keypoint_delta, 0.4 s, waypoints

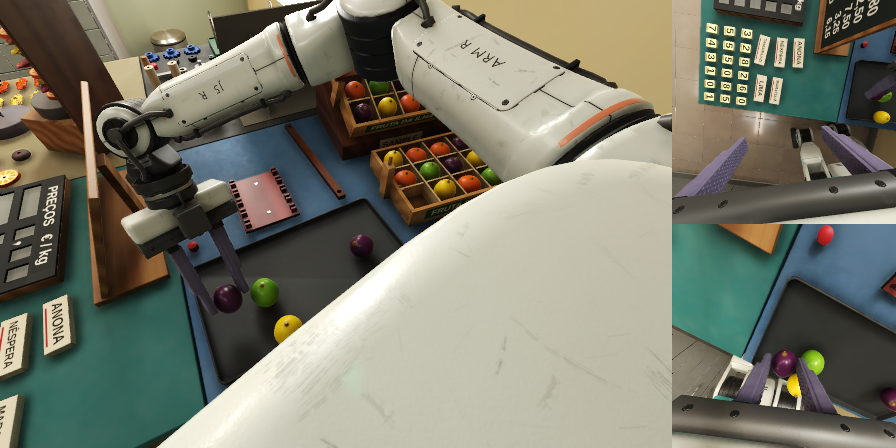R -170 446 210, 24 89 -39, 70 12 71, 43. L -381 235 -23, 0 100 0, 74 0 67, 128. Base. Head -42 52. Camera 515, 0 79 62, 100 0 0

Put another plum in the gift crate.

R546471503443526563421524570 L500500500 E501500
